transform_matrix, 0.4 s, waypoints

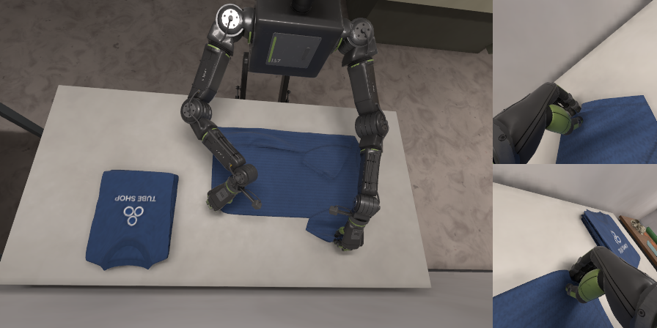R 607 -220 816, 2 -1 -100, 58 -81 2, 13, tips 15 27 124, 21 56 126, 4 55 125, -13 59 121, -28 55 110. L 722 250 816, 3 0 -100, -100 0 -3, 6, tips 15 -34 124, 21 -55 126, 4 -55 126, -12 -55 122, -28 -56 109. Base. Camera 730 -206 1740, -31 9 -95, -3 99 10
right matrix: 0.812 0.584 0.017 0.607 0.584 -0.812 -0.013 -0.220 0.006 0.021 -1.000 0.816; gripper: 0.013; thumb: 0.015 0.027 0.124; index: 0.021 0.056 0.126; middle: 0.004 0.055 0.125; ring: -0.013 0.059 0.121; little: -0.028 0.055 0.110
left matrix: -0.003 -0.999 0.032 0.722 -1.000 0.003 0.004 0.250 -0.004 -0.032 -0.999 0.816; gripper: 0.006; thumb: 0.015 -0.034 0.124; index: 0.021 -0.055 0.126; middle: 0.004 -0.055 0.126; ring: -0.012 -0.055 0.122; little: -0.028 -0.056 0.109
base: 0.000 0.000 0.000

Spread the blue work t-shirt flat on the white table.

right matrix: 0.812 0.584 0.014 0.604 0.584 -0.812 -0.016 -0.218 0.002 0.021 -1.000 0.812; gripper: 0.009; thumb: 0.015 0.023 0.125; index: 0.021 0.047 0.124; middle: 0.004 0.047 0.125; ring: -0.013 0.052 0.121; little: -0.028 0.049 0.110
left matrix: -0.002 -1.000 0.026 0.718 -1.000 0.002 0.006 0.250 -0.006 -0.026 -1.000 0.812; gripper: 0.000; thumb: 0.015 -0.042 0.125; index: 0.021 -0.046 0.125; middle: 0.004 -0.046 0.126; ring: -0.012 -0.048 0.122; little: -0.028 -0.048 0.109
